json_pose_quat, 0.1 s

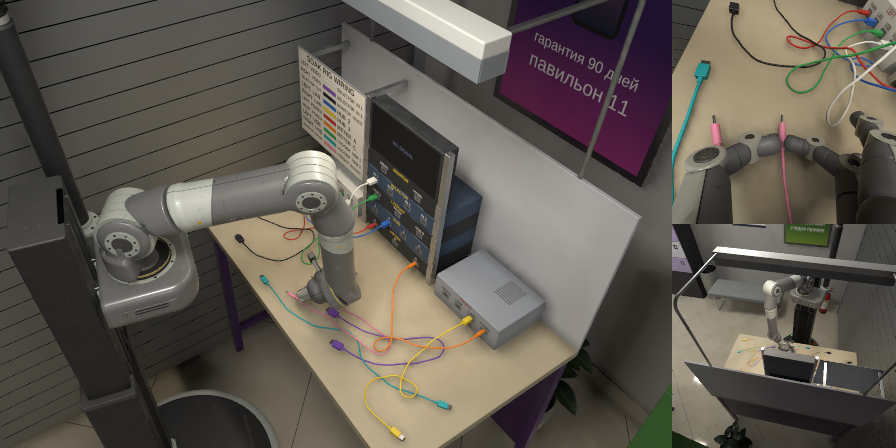R 495 106 14, 2 72 -70, 97 15 18, 2, tips 0 -15 158, 30 95 176, 0 10 161, -30 105 171. Camera 146 -994 1338, 25 68 -69, 94 -35 0
{"arm": {"position": [0.495, 0.106, 0.014], "rotation": [0.234, -0.572, -0.722, -0.311], "gripper": 0.002, "thumb": [0.000, -0.015, 0.158], "index": [0.030, 0.095, 0.176], "middle": [0.000, 0.010, 0.161], "ring": [-0.030, 0.105, 0.171]}}

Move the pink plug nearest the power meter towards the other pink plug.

{"arm": {"rotation": [0.237, -0.573, -0.721, -0.309], "gripper": 0.009, "thumb": [0.000, -0.019, 0.158], "middle": [0.000, 0.014, 0.161], "ring": [-0.030, 0.105, 0.172]}}
